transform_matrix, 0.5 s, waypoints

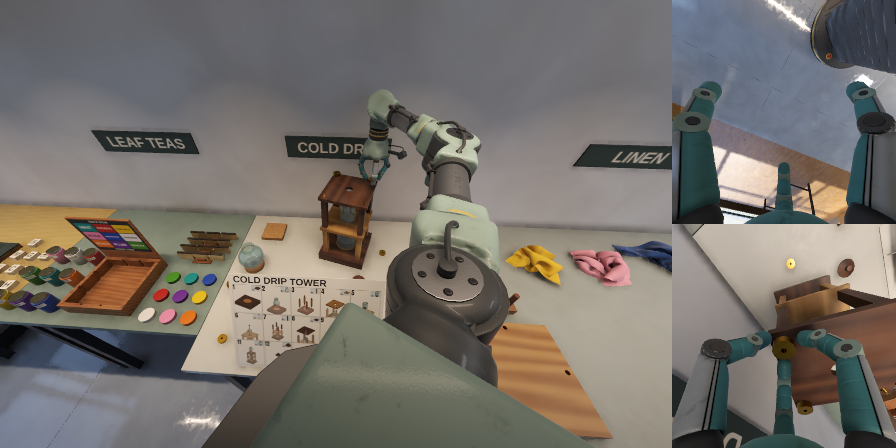R 344 -732 336, 0 1 -100, 52 85 0, 34, tips 0 -25 146, 22 13 146, -22 13 146. L 95 538 451, 0 0 -100, 0 -100 0, 142, tips 0 82 147, 71 -41 147, -71 -41 147. Base. Head -57 43. Camera 70 -71 774, 40 -61 -69, -84 -55 0
right matrix: -0.852 0.523 -0.001 0.344 0.523 0.852 0.006 -0.732 0.004 0.004 -1.000 0.336; gripper: 0.034; thumb: 0.000 -0.025 0.146; index: 0.022 0.013 0.146; middle: -0.022 0.013 0.146
left matrix: 1.000 0.000 -0.003 0.095 0.000 -1.000 0.001 0.538 -0.003 -0.001 -1.000 0.451; gripper: 0.142; thumb: 0.000 0.082 0.147; index: 0.071 -0.041 0.147; middle: -0.071 -0.041 0.147
base: 0.000 0.000 0.000
head: -0.991 0.755

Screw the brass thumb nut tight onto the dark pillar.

right matrix: -0.952 -0.305 -0.007 0.344 -0.305 0.952 0.005 -0.733 0.005 0.007 -1.000 0.337; gripper: 0.021; thumb: 0.000 -0.018 0.146; index: 0.015 0.009 0.147; middle: -0.017 0.010 0.146
left matrix: 1.000 0.000 -0.003 0.095 0.000 -1.000 0.000 0.538 -0.003 0.000 -1.000 0.451
head: -0.977 0.756
